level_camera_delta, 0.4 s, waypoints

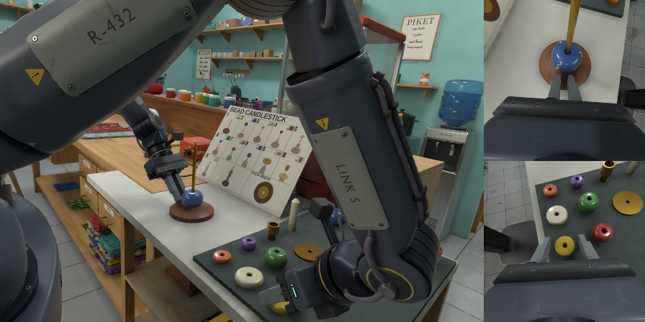R 95 320 408, -37 71 60, 85 0 53, 56. L -142 321 771, 52 76 -38, -59 0 -80, 13. Base. Camera 355, 2 26 97, 100 -9 0

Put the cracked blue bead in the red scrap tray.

R468463556500500500505 L500508499500500501499 B500500500
